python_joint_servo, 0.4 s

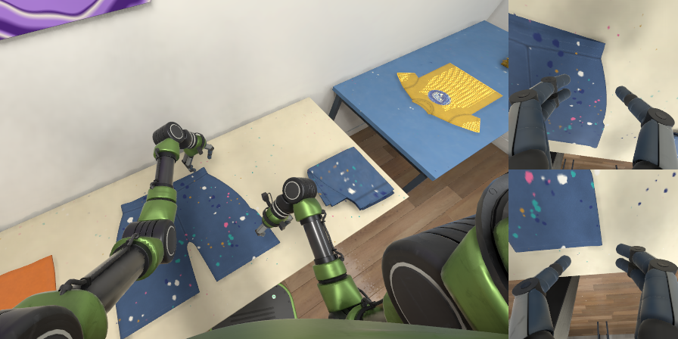R joints -7 -15 115 41 -106 86, 339 -122 951, 0 0 -100, 34 -94 0, 66, tips 0 -42 145, 12 41 146, -12 41 146. L joints -5 26 66 34 -69 119, 658 112 952, 0 0 -100, 50 -87 0, 66, tips 0 42 145, 12 -41 147, -12 -41 147. Torso joints 781. Base. Head -10 59. Camera 99 -11 1772, 51 -9 -86, -18 -98 0
right.servo_j([-0.115, -0.261, 2.010, 0.709, -1.858, 1.505])
right.gripper.move(0.066)
right.move_thumb(0.000, -0.042, 0.145)
right.move_index(0.012, 0.041, 0.146)
right.move_middle(-0.012, 0.041, 0.146)
left.servo_j([-0.089, 0.456, 1.145, 0.595, -1.212, 2.081])
left.gripper.move(0.066)
left.move_thumb(0.000, 0.042, 0.145)
left.move_index(0.012, -0.041, 0.147)
left.move_middle(-0.012, -0.041, 0.147)
torso.move(0.781)
base.move(0.000, 0.000, 0.000)
head.move(-0.177, 1.029)

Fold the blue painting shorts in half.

right.servo_j([-0.116, -0.259, 2.001, 0.707, -1.852, 1.501])
left.servo_j([-0.088, 0.459, 1.131, 0.598, -1.204, 2.074])
left.gripper.move(0.067)
torso.move(0.749)
